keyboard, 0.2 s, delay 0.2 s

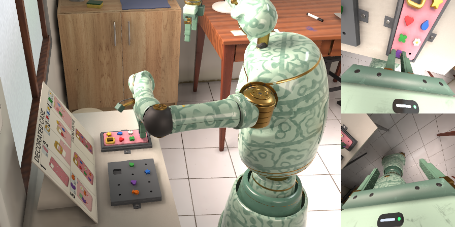R 99 664 1581, 0 100 0, 26 0 97, 110. L -78 934 1273, 0 100 0, -24 0 97, 15. Base. Camera 984, 2 55 83, 100 -3 0

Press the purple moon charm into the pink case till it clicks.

L> f5 x15
